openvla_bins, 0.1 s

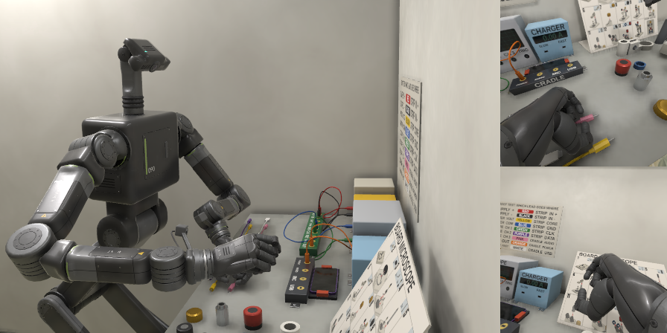R 49 202 973, 76 41 51, 62 -67 -40, 9, tips 17 30 106, 18 64 107, 7 43 74, -10 40 66, -21 39 59. L -50 330 1258, -12 96 -26, -96 -4 29, 8, tips 17 -30 106, 18 -64 108, 6 -44 74, -10 -40 66, -22 -39 59. Base. Camera 1339, -5 -98 -21

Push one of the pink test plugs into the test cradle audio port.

128 128 128 128 128 128 23 128 128 128 128 128 128 128 128 128 128 128 128 128 128 128 128 131 128 128 128 128 22 128 128 128 128 128 128 128 128 128 128 128 128 128 128 128 128 128 128
